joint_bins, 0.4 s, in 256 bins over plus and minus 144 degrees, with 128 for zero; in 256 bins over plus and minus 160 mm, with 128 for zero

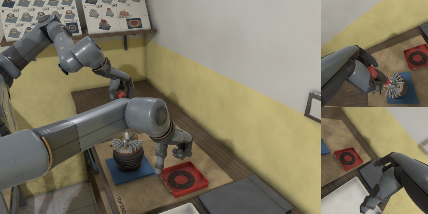R joints 108 114 -107 129 94 -46 16, 517 -340 284, 0 1 -100, 94 35 0, 71, tips 17 -13 122, 29 105 124, 6 43 74, -13 40 66. L joints 113 52 -83 125 83 -92 114, 488 -13 351, -1 -1 -100, -95 -32 1, 40, tips 17 -19 124, 26 -75 125, 6 -75 124, -13 -40 66. Torso joints 720. Base. Camera 223 -862 738, 40 81 -43, 89 -45 -2

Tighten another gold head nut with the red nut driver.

128 128 128 128 128 128 128 188 128 128 128 128 128 128 128 128 128 128 128 128 142 116 117 113 150 122 154 75 128 122 127 127 132 128 128 131 127 128 128 127 128 128 128 128
